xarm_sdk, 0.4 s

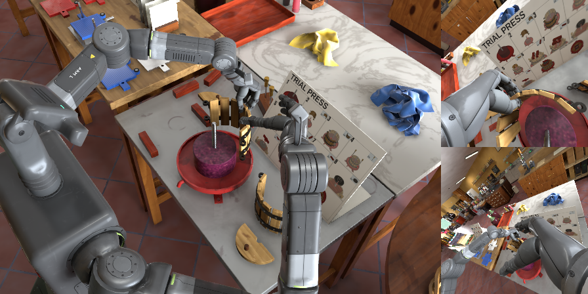R 448 -142 534, -8 95 -31, 99 4 -13, 96, tips 15 -12 123, 21 106 124, 4 106 125, -13 107 122, -28 104 102. L 617 109 231, -25 -7 -96, -96 12 24, 8, tips 15 -36 124, 22 -59 125, 5 -59 125, -12 -53 122, -28 -56 110. Base. Camera -13 -579 1185, 39 50 -78, 79 -62 0
right.set_servo_cartesian([448.0, -141.8, 534.4, -157.4, -70.4, 70.7])
right.set_gripper_position(850)
right.move_thumb(14.9, -12.0, 123.1)
right.move_index(21.1, 105.6, 124.2)
right.move_middle(3.9, 106.3, 125.3)
right.move_ring(-12.5, 106.7, 121.6)
right.move_little(-28.1, 104.3, 102.2)
left.set_servo_cartesian([617.1, 109.4, 231.4, 165.8, -5.6, -95.8])
left.set_gripper_position(68)
left.move_thumb(15.5, -36.3, 124.2)
left.move_index(21.6, -59.3, 125.3)
left.move_middle(4.6, -58.7, 125.4)
left.move_ring(-12.2, -53.1, 121.5)
left.move_little(-27.5, -55.6, 109.6)
base.move(0.0, 0.0, 0.0)

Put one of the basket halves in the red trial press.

right.set_servo_cartesian([447.7, -141.6, 534.4, -157.8, -70.4, 71.1])
left.set_servo_cartesian([616.7, 109.9, 187.6, 165.9, -5.6, -95.9])
left.set_gripper_position(0)
left.move_thumb(15.8, -63.3, 112.2)
left.move_index(20.3, -44.3, 119.3)
left.move_middle(4.7, -51.0, 121.5)
left.move_ring(-12.2, -51.1, 120.2)
